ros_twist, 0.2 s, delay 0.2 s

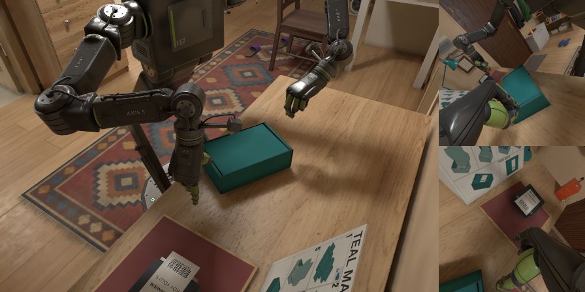R 487 -277 153, -19 38 -90, 43 -79 -43, 64, tips 15 -7 124, 15 101 125, 6 44 75, -10 40 66, -21 39 60. L 449 114 143, -5 -21 -98, 22 95 -21, 0, tips 17 -42 122, 24 -50 126, 6 -49 124, -10 -41 61, -21 -40 55. Base. Camera 936 -594 752, -57 48 -67, 66 75 -3

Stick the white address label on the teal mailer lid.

right_twist: {linear: {x: 0.070, y: -0.093, z: 0.000}, angular: {x: 0.40, y: 0.06, z: -1.07}}
right_gripper: {position: 0.033}
right_thumb: {thumb_x: 0.000, thumb_y: 0.050, thumb_z: 0.000}
right_index: {index_x: 0.000, index_y: -0.049, index_z: 0.000}
right_middle: {middle_x: 0.000, middle_y: 0.000, middle_z: 0.000}
right_ring: {ring_x: 0.000, ring_y: 0.000, ring_z: 0.000}
right_little: {little_x: 0.000, little_y: 0.000, little_z: 0.000}
left_twist: {linear: {x: 0.000, y: -0.002, z: -0.001}, angular: {x: 0.00, y: 0.00, z: 0.00}}
left_gripper: {position: 0.000}
left_thumb: {thumb_x: 0.000, thumb_y: 0.000, thumb_z: 0.000}
left_index: {index_x: 0.000, index_y: 0.000, index_z: 0.000}
left_middle: {middle_x: 0.000, middle_y: 0.000, middle_z: 0.000}
left_ring: {ring_x: 0.000, ring_y: 0.000, ring_z: 0.000}
left_little: {little_x: 0.000, little_y: 0.000, little_z: 0.000}
cmd_vel: {linear: {x: 0.000, y: 0.000}, angular: {z: 0.00}}
